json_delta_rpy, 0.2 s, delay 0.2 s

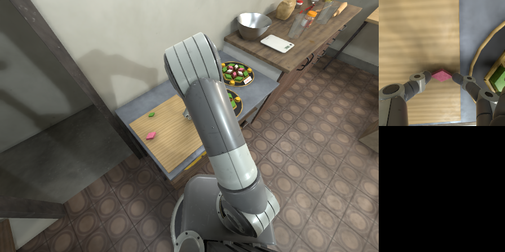R 566 168 37, 0 -1 -100, 61 -79 1, 42, tips 0 -34 176, 30 122 159, 0 32 178, -30 120 161. Camera 9 162 783, 53 4 -84, 7 -100 0

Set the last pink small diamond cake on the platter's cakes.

{"arm": {"position": {"x": 1.2, "y": -0.8, "z": 18.5}, "grip": 0.18}}
